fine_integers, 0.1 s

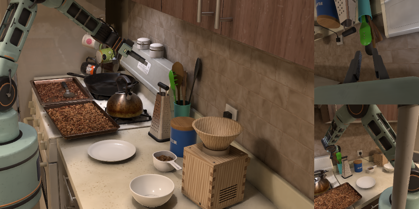R 673 193 326, 77 -35 -54, 37 93 -7, 24. Camera 47 -1555 805, 34 87 -34, 93 -36 3
67305,19314,32615,3627,21188,-2940,2398

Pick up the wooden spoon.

72063,21429,32337,4135,18944,-3254,2398
